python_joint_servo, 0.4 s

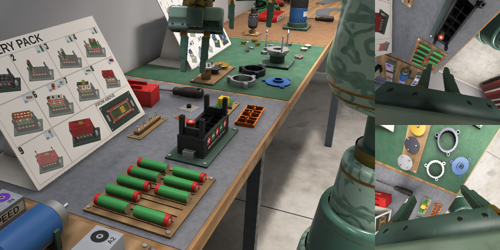R joints 99 43 -117 98 -111 79 -104, 465 -242 203, 0 0 -100, -71 -71 0, 110. L joints 91 40 -109 112 121 -115 48, 367 240 208, -14 35 -93, -90 -43 -3, 29. Torso joints 459. Base. Camera -82 947 467, 50 -76 -42, -84 -55 0
right.servo_j([1.721, 0.754, -2.040, 1.706, -1.937, 1.378, -1.816])
right.gripper.move(0.110)
left.servo_j([1.590, 0.697, -1.908, 1.961, 2.117, -2.010, 0.835])
left.gripper.move(0.029)
torso.move(0.459)
base.move(0.000, 0.000, 0.000)

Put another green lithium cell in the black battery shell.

right.servo_j([1.722, 0.755, -2.040, 1.706, -1.937, 1.378, -1.817])
left.servo_j([1.431, 1.364, -1.780, 2.357, 1.650, -1.521, 0.860])
